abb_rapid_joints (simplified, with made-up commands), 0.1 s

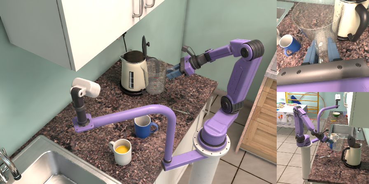R joints 59 -65 -8 142 81 46 60, 339 68 1124, 34 75 -56, 91 -42 0, 26. Camera -636 565 2039, 68 -23 -69, -33 -94 -1
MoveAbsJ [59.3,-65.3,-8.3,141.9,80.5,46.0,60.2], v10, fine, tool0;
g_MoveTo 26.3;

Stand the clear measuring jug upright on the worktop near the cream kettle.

MoveAbsJ [56.5,-46.9,-4.2,143.7,76.1,55.2,49.6], v800, fine, tool0;
g_MoveTo 0.0;
